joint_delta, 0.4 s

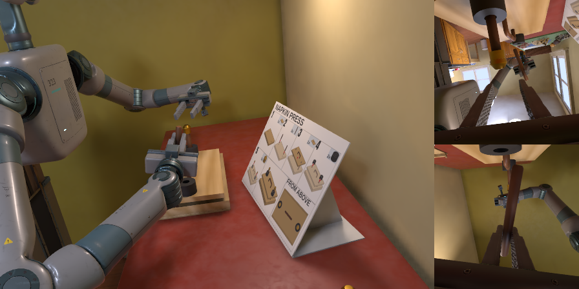R joints 26 53 -52 126 -34 27 -79, 432 -34 239, 7 99 11, -98 5 21, 16. L joints 19 58 -22 104 143 -82 97, 431 242 228, -26 -96 -13, 96 -26 3, 53. Torso joints 751. Base. Camera 557 -965 565, -2 93 -36, 99 -3 -14

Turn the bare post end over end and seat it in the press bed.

R525518461512541464609484 L638509439540389446591503 B500500500
